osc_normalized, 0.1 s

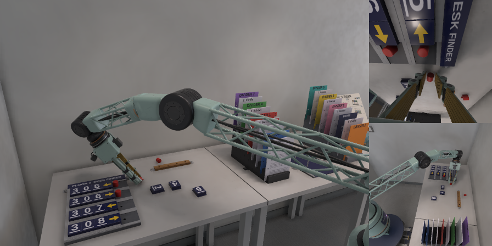R 934 304 30, -23 -52 -82, 91 -41 0, 32. Base. Camera -17 749 639, 75 -58 -31, -61 -79 0

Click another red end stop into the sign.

[0.000, 0.000, 0.000, 0.000, 0.000, 0.000, 1.00, 0.000, 0.000, 0.000]
